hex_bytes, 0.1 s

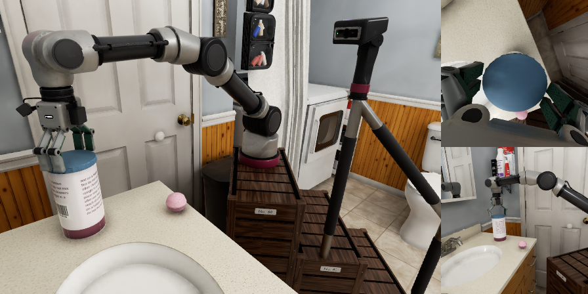R -356 274 573, -1 100 -1, 8 1 100, 112. Camera 477, 1 38 93, 100 -3 0

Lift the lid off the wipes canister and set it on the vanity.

801802818800800800000
